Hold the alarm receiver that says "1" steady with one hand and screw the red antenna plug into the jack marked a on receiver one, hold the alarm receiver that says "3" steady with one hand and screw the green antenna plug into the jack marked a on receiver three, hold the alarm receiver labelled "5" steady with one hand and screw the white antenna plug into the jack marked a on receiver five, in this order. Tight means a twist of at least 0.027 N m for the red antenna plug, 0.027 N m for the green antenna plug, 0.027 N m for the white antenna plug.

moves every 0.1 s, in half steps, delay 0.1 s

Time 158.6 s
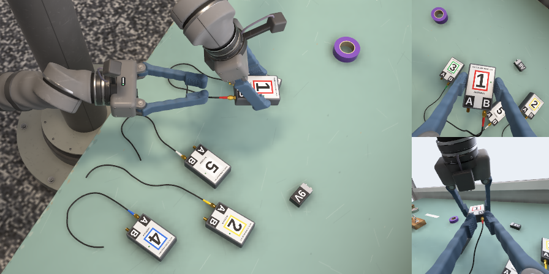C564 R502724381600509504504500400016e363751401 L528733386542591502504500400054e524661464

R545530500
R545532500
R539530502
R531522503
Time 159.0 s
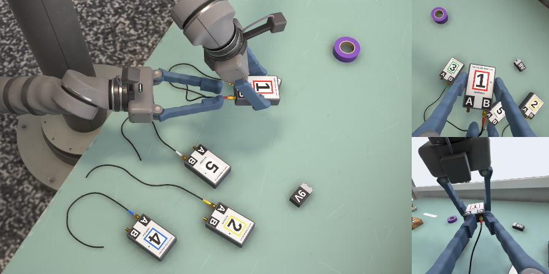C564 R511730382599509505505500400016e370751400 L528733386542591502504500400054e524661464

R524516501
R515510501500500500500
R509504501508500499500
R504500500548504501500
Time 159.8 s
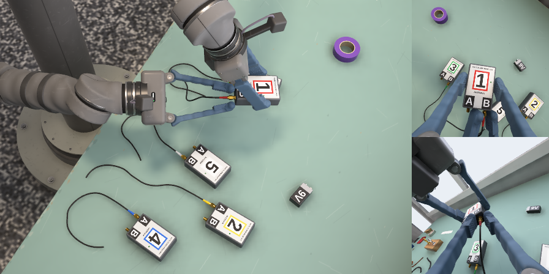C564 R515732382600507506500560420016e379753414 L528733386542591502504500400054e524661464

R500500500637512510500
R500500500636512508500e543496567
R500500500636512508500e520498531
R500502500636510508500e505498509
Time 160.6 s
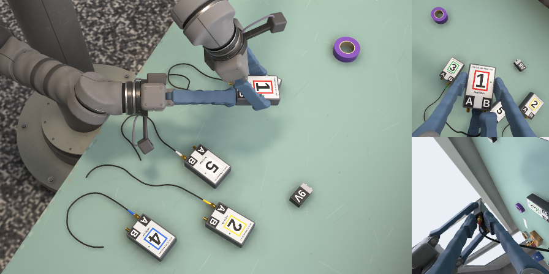C564 R515732382600508505491587549016e386753426 L528733386542591502504500400054e524661464

R500500500
R500500500500500500500
R500500500500500500484
hold
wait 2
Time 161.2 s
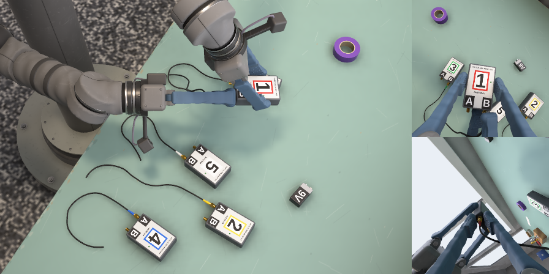C564 R515732382600508505491586550012e386753426 L528733386542591502504500400054e524661464

hold
hold
R500502500494498500500
R500502500452496497500
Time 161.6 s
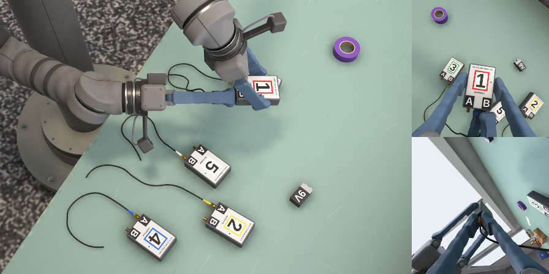C564 R515732382600508505491586549007e386753426 L528733386542591502504500400054e524661464

R500502500406492495500
R498500501373490493500
R498500501364488492500
R498500501360488494500
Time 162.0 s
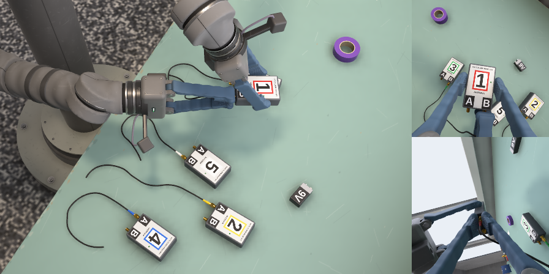C564 R515732382600508505492600496007e380753417 L528733386542591502504500400054e524661464

R498500501360488494500
R498500501360488492500
R498502501362488491500
R500502500362488493500
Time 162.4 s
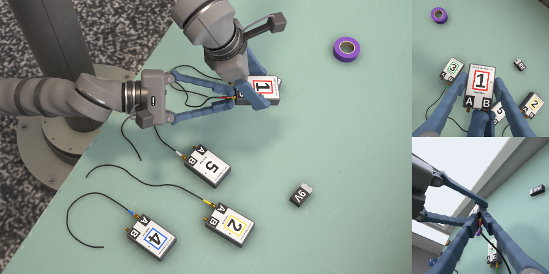C564 R515732382600508505500554416007e370748395 L528733386543590502504500400054e524661464

R498500501362488493500
R498500501360488494500
R497500499360488492500e487462439
R498500501362488491500e494478468
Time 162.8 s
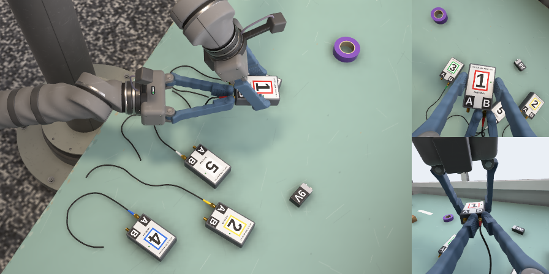C564 R514732382600508505507472404007e367741381 L528733386543590502504500400054e524661464

R498500501362488493500e496490484
R498500501362488493500e498496494
R498500501360488492500e497498499
R498500501360488492500e498502501
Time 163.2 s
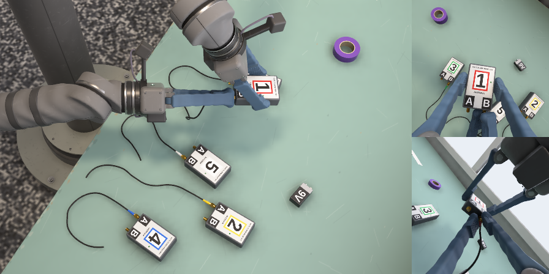C564 R514732382600508505510415449007e367739379 L528733386543590502504500400054e524661464

R498500501362488491500e497498499
R498500501362488491500e497498497
R497500499360488492500e497498497
R497500499360488492500e496488484
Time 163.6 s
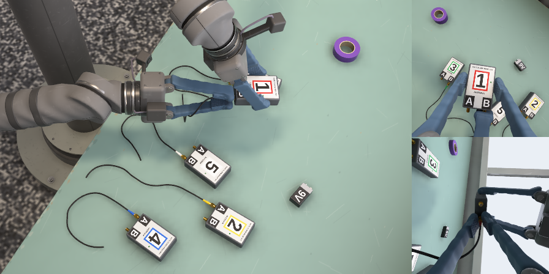C564 R514732382600508505505409541007e367739379 L528733386543590502504500400054e524661464

R497500499369490493500e495478470
R498500501408492495500e496478472
R498500501454496496500e498488484
hold
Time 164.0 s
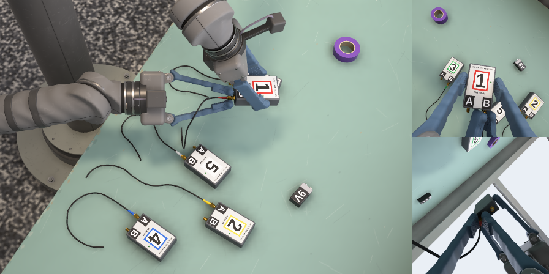C564 R514732382600508505500448585007e366737375 L528733386543590502504500400054e524661464

hold
hold
R498502501502500499510
R498502501502500499509
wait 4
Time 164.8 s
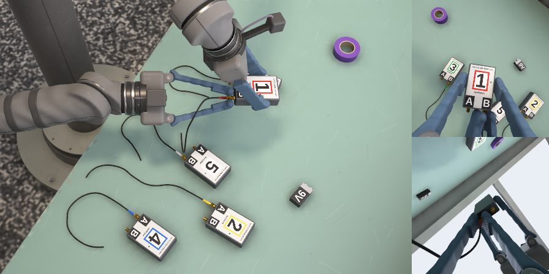C564 R514732382600508505499451587007e366736375 L528733386543590502504500400054e524661464

hold
hold
R502498499527502503500
R504498499571506505500
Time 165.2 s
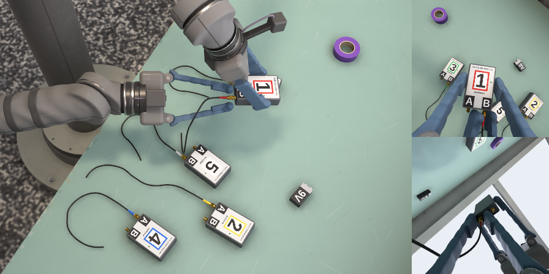C564 R514732382600508505499450587016e366736375 L528733386542591502505500400054e524661464

R504498500610508507500
R502500499630510508500
R500500500636512508500
R500500500636512508500
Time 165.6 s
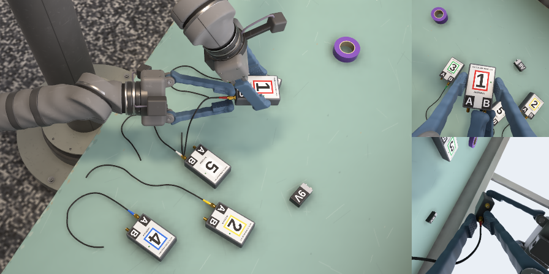C564 R515732382599508506505413549016e367741381 L528733386542591502504500400054e524661464

R500500500636512508500
R500500500636512508500
R500500500636512508500
R500500500636512508500e545532611
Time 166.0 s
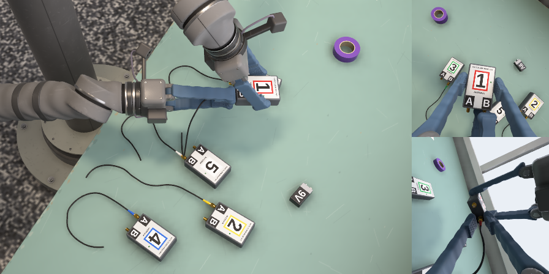C564 R514732382599508506510410458016e373750400 L528733386542591502504500400054e524661464

R500500500636512508500
R500500500634512508500
R500500500634512508500
R500500500636512508500
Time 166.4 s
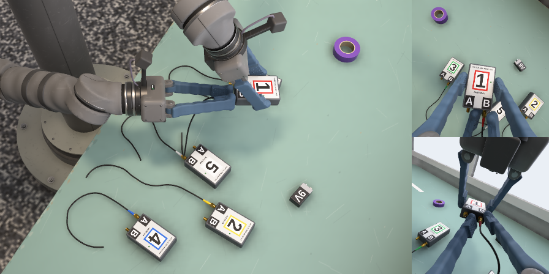C564 R514732382600508506508471405016e381753418 L528733386542591502504500400054e524661464

R500502500636512508500e537498563
R502500499637512510500e523496536
R500500500637512510500e508498510
R500500500637512510500e501500504
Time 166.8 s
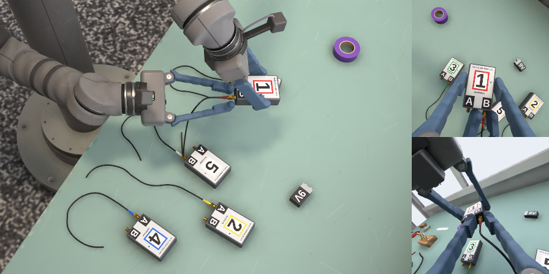C564 R514732382600508506501551414016e387753426 L528733386542591502504500400054e524661464

R500500500636512508500e498500501
R500500500636512508500e497500497
R500500500612508506500e495500493
R500500500568506504500e495500493
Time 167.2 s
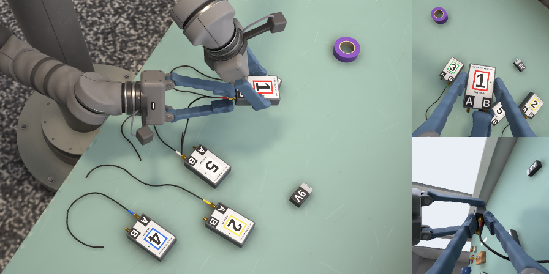C564 R514732382600508505494595470016e386753426 L528733386542591502504500400054e524661464

hold
hold
hold
hold
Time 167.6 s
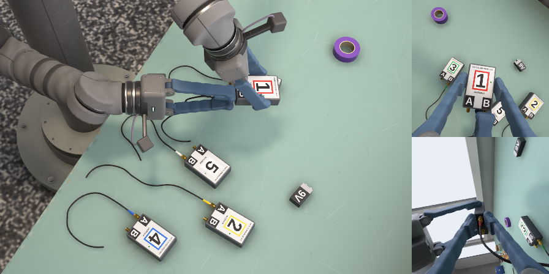C564 R515732382600508505492600500016e386753426 L528733386542591502504500400054e524661464

R500500500500500500484
hold
hold
hold
hold
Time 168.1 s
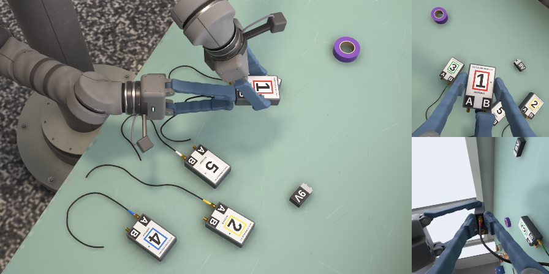C564 R514732382600508505492600500013e386753426 L528733386542591502504500400054e524661464

hold
R500500500491498499500
R500500500454496496500
R498500501410492494500
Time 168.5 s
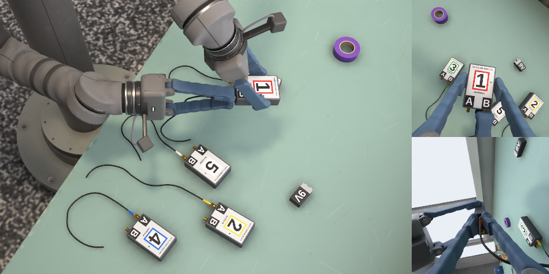C564 R515732382600508505492600497007e386753425 L528733386542591502505500400054e524661464

R498500501378490494500
R498500501367488493500
R498500501364488492500
R498500501364488492500
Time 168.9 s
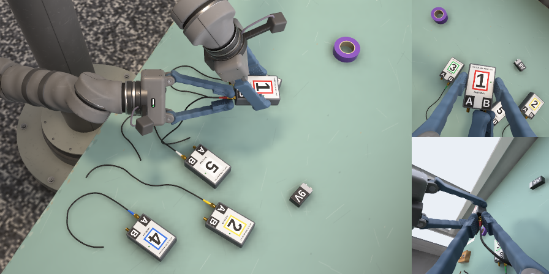C564 R515732382600508505498565424007e376752408 L528733386542591502504500400054e524661464

R498500501364488492500
R498500501364488492500
R498500501364488492500
R498500501364488492500
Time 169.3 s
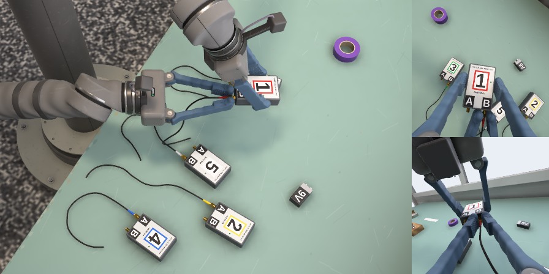C564 R514732382600508505505498400007e370748395 L528733386542591502504500400054e524661464

R498500501364488492500
R498500501364488492500e488462436
R497500499364488492500e492476462
R498500501364488492500e495488482
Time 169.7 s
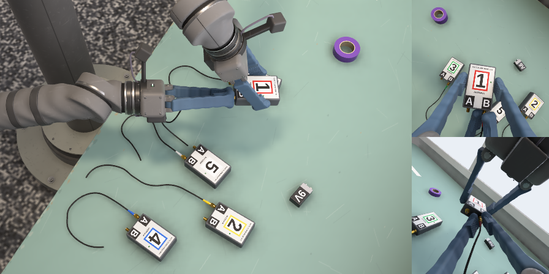C564 R514732382600508505509424435007e367741381 L528733386543590502504500400054e524661464

R498500501364490492500e496494491
R498500501364490492500e497496493
R497500499364488492500e497496493
R497500499364488492500e498496494
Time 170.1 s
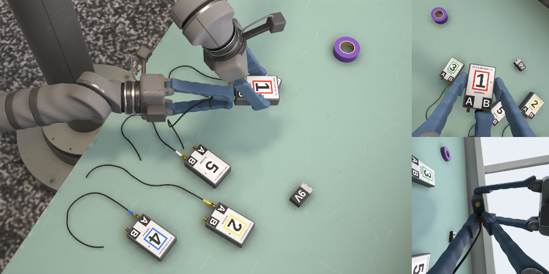C564 R514732382600508505507403523007e367739378 L528733386542591502504500400054e524661464

R497500499364488492500e498492488
R498500501370490492500e495482476
R498500501410492494500
R498500501454496496500
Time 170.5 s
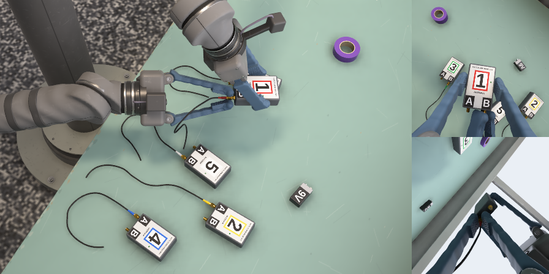C564 R514732382600508505500445584007e366737375 L528733386543590502504500400054e524661464

hold
L503500501
hold
hold
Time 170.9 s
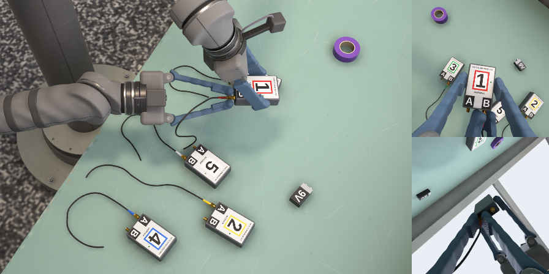C564 R514732382600508505499451587007e366736374 L528733386542591502504500400054e524661464

R498500501503500501510
R498500501503500501509
hold
hold
hold
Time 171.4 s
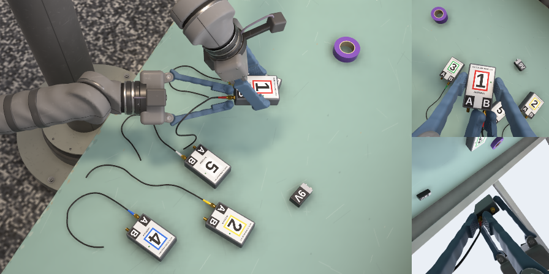C564 R514732382600508505499451587016e366736374 L528733386542591502504500400054e524661464

hold
R502500499522502500500
R502500499568506504500
R504500500610510507500
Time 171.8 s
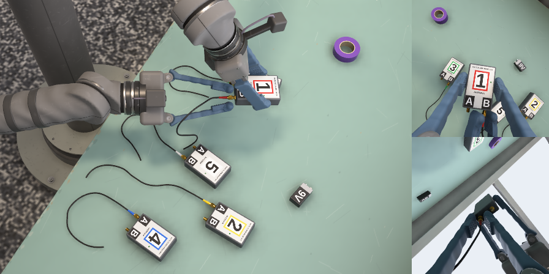C564 R514732382600508505500445583016e366736375 L528733386542591502504500400054e524661464

R502500499634512508500
R502500499640512508500
R500500500642512507500
R500500500642512507500
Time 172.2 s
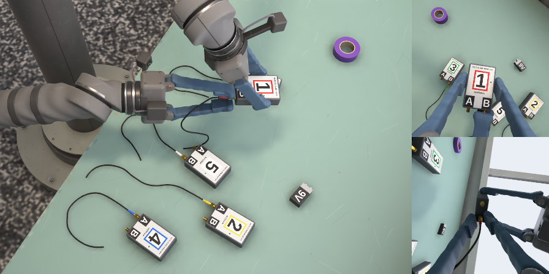C564 R514732382599509505508402518016e368743385 L528733386542591502504500400054e524661464

R501500502642512507500
R500500500640512508500e540538615
R500500500640512508500
R500500500640514508500
